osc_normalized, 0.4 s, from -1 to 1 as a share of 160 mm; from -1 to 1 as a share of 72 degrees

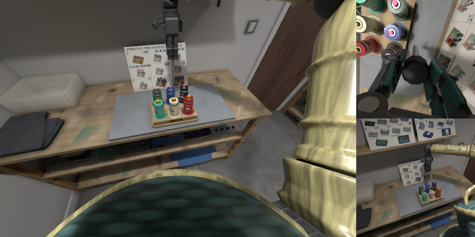R 778 3 1132, 1 0 -100, 99 13 1, 42. Camera 127 -3 1379, 65 -2 -76, -4 -100 0

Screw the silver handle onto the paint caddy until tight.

[-0.273, -0.147, 0.198, -0.002, -0.003, 0.487, 0.50]
